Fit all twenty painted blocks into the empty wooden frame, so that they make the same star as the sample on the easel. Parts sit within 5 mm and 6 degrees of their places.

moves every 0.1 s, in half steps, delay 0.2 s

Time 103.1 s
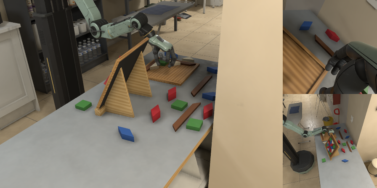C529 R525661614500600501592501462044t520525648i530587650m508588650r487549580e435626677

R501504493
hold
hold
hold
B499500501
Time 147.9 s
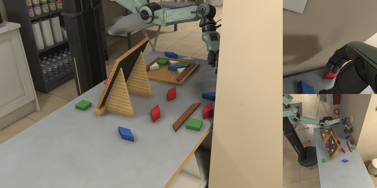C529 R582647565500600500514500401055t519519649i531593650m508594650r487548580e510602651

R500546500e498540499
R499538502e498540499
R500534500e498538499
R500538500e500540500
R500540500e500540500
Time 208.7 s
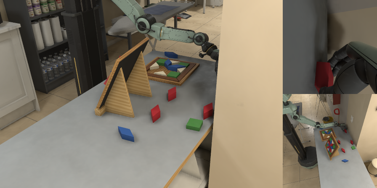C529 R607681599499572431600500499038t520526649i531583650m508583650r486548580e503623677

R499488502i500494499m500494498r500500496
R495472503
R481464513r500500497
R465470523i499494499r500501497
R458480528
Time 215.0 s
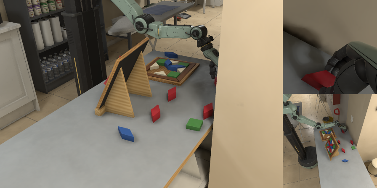C529 R595679602500600500569500428040t520526649i531584650m508586650r486548580e501621670

Rt500504499i499497499m500499499
Rt500509498i499495499m500499499r500500498
Rt501513497i500494498m500497498r500500496
Ri500494499
R496486505t501511498m500495499r500500496
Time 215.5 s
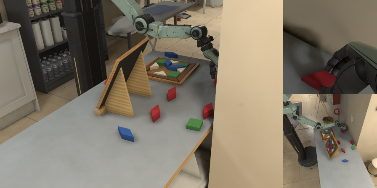C529 R595679602500600500569500428037t520526649i531582650m508583650r486548579e501621670

R491462511500502500500i499493499r500500497
R479452522500506500500r500500497
R462462539500510500500m500495498r500501497
R453472549502512501500
R448478555502514501500r500501497
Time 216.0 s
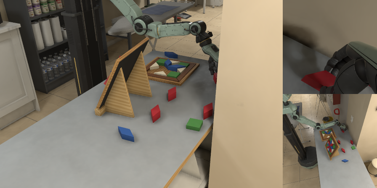C529 R593672604500600500568500427036t519528649i531582650m508583650r486549573e498624672

R440482565500516503500
R429486574500518503500r500501497
R422488583502520501500
R412492591503524503500
R410496594503524503500t502511498r500501499
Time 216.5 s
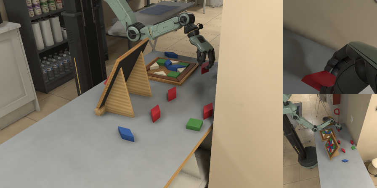C529 R578666621501600499557499418036t519527649i531582650m508583650r486550569e486638685

R410500594502524504500
R411504592502524504500
R416508589503522503500
R429514574503518503500
R446518554502514504500
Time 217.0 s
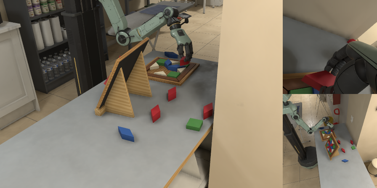C529 R556665644501600499539499408036t520527649i531582650m508583649r486551568e468649702

R470514529502508504500
R491506511
hold
hold
R499506502500504500500
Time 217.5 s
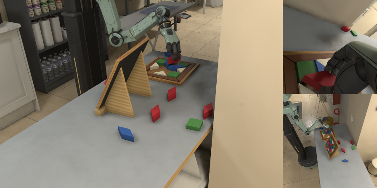C529 R542668659500600500526500404036t520527649i531582650m508583649r486551567e457652708

R499512502500506497500
R500514500
R498512499
R497508497
R496506499500498500500
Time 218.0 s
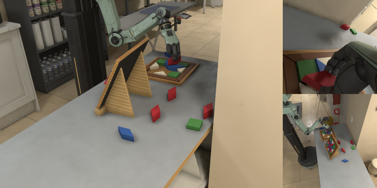C529 R542670659501600500524500403036t520527649i531582650m508583649r486551567e456653708

R497508500
R498510499
R500510500
R500506500
R500508500
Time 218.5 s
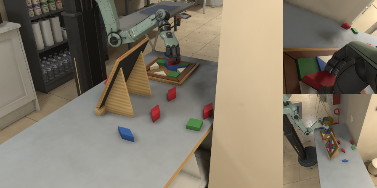C529 R541672659501600500525500403036t520527649i531582650m508583649r486551567e454653709

R500510500
R502510501
R500506503
hold
R500500500
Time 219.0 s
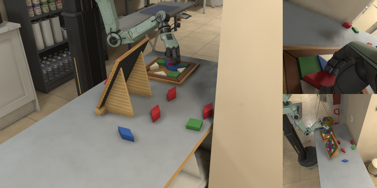C529 R541675659501600500525500403036t520527649i531582650m508583649r486551567e453653709

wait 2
Rt501508499i499495499m500497499
Rt500503500i500498500m500499500
Rt500499500i500501500m500501500
hold
Ri500501500m500501500
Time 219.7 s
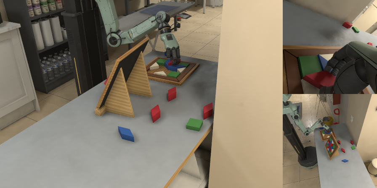C529 R541675659501600500525500403037t520527649i531582650m508583650r486551567e453653709

Rt500499500i500501500m500501500
Rt500497500i500503500m500503500
Rt500494500i500509500m500506500r500499503
Rt500496500i500507500r500498507
Rt500499500r500497508
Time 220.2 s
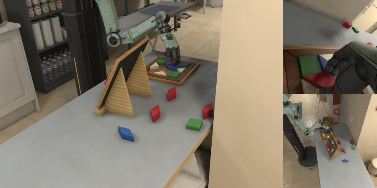C529 R541675659501600500525500403041t520525649i531584650m508585650r486551567e453653709

Ri500500499r500498508
Rr500499505
Rr500500503
Rr500500502
hold
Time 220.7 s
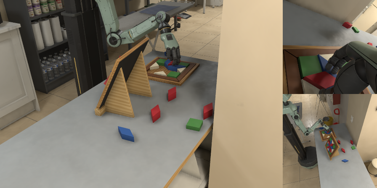C529 R541675659501600500525500403050t520522649i531591650m508590650r486548578e453653709

hold
R500472497t500496500i500504500m500504500
R500442487498500499500t500495500i500505500m500505500
R502428460496502499500
R503426429494504500500
R503434403493506499500
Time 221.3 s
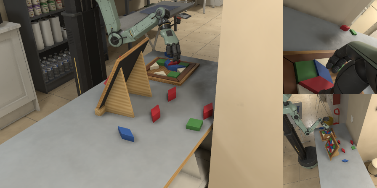C529 R541669658502600499525499403055t520519649i531594650m509594650r486548580e456653708

R505448386491506498500
R503460379491506498500
R503466376490506499500
R504472375488506498500
R505478373488506498500
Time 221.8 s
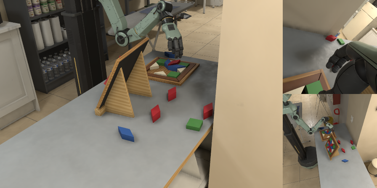C529 R542652627503600492519492402059t519517649i531595650m509595650r486548580e469648697

R505484373488508498500
R505486373487508497500
R505488373486506498500
R505492373486506498500
R505494373487506497500
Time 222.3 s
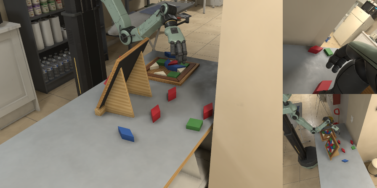C529 R543646591503599483513483402059t519517649i531595650m509595650r486548580e477641680

R505496373488506498500
R505498373488506498500
R505502376487506497500
R506504387487506497500
R506506397488504498500
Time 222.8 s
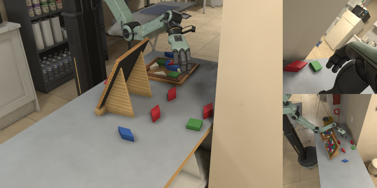C529 R544645555501597474507474404059t519517649i531595650m509595650r486548580e483629662

R506508413490504499500
R504514430491504498500
R503514456
hold
R503502500
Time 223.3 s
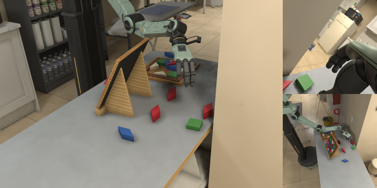C529 R544647530500594467503467406059t519517649i531595650m509595650r486548580e487613647

hold
hold
hold
hold
R502502501
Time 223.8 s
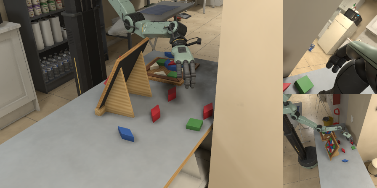C529 R544647529501594466503466406059t519517649i531595650m509595650r486548580e488612646

hold
R502500501
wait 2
R500502500
R500510500e500510500
R500526500e500528500
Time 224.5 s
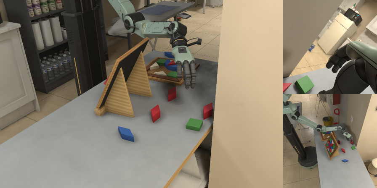C529 R545647529501594466503466406059t519517649i531595650m509595650r486548580e488612646

R500542500e500542500
R500550500e499546502
R500550500e499544502
R500546500e500542500
R500542500e500542500
